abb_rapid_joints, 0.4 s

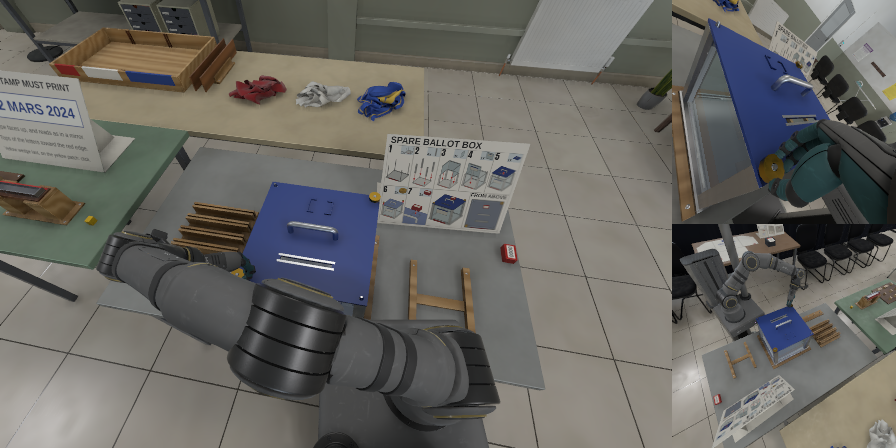R joints -91 43 -28 77 -7 91 136, 251 370 259, 0 0 -100, 36 -93 0, 16, tips 8 26 103, 19 57 106, 4 52 104. Torso joints 579. Base. Head 0 56. Camera 8 160 819, 56 0 -83, 0 -100 0
MoveAbsJ [-91.3,43.2,-28.0,77.1,-6.7,90.7,136.1], vmax, fine, tool0;
g_MoveTo 16.1;
Set_thumb [7.9,25.9,103.0];
Set_index [19.0,57.3,105.6];
Set_middle [3.9,51.8,104.3];
Set_torso [579.2];
Set_base [0.0,0.0,0.0];
Set_head [-0.1,56.0];

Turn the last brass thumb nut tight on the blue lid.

MoveAbsJ [-91.0,43.3,-28.1,76.7,-6.7,90.7,136.1], vmax, fine, tool0;
g_MoveTo 20.1;
Set_thumb [6.6,24.6,103.0];
Set_index [18.9,59.8,105.8];
Set_middle [3.9,53.9,104.3];
Set_base [0.1,0.0,0.0];
